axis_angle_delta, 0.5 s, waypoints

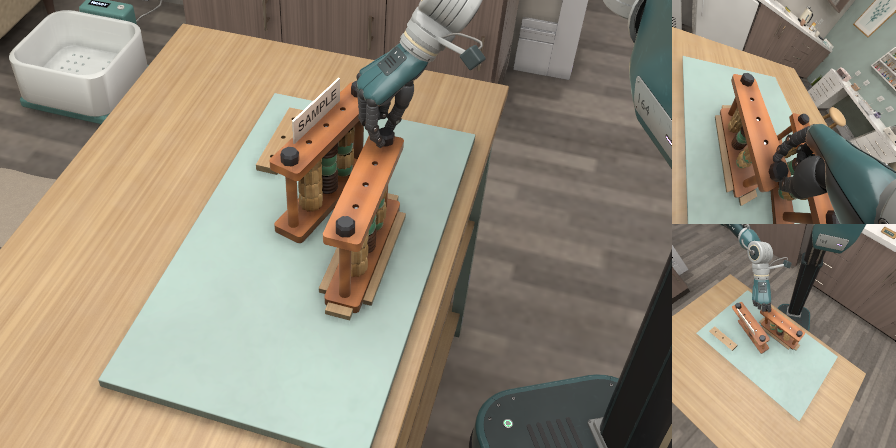R 396 -228 194, 0 0 -100, 97 22 0, 5, tips 2 33 125, 27 61 125, 6 45 70, -10 42 62, -21 40 56. Base. Camera 671 771 1064, -13 -68 -72, -98 20 0

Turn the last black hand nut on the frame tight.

position: -0.1 0.0 -0.1; rotation: -0.35 -0.77 0.54 0.2; gripper: 0.0; thumb: 1.6 0.6 -0.3; index: -1.0 -0.5 -0.2; middle: 0.0 0.0 -0.1; ring: 0.0 0.0 -0.1; little: 0.0 0.0 0.0
base: 0.0 0.0 0.0
